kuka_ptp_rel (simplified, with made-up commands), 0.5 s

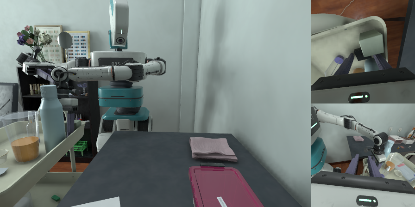R joints 103 109 -93 130 -32 56 -60, 341 -231 1000, 35 86 -37, 93 -37 0, 35. L joints 86 -16 -90 53 75 -83 66, 526 -136 779, 21 -1 -98, 6 100 0, 76. Torso joints 239. Camera 1139 282 1072, -97 -5 -22, -5 100 1

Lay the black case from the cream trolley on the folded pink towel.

L: PTP_REL {A1 -0.01, A2 -0.03, A3 0.02, A4 0.07, A5 -0.05, A6 -0.13, A7 0.60}
L: GRIP(67.4)
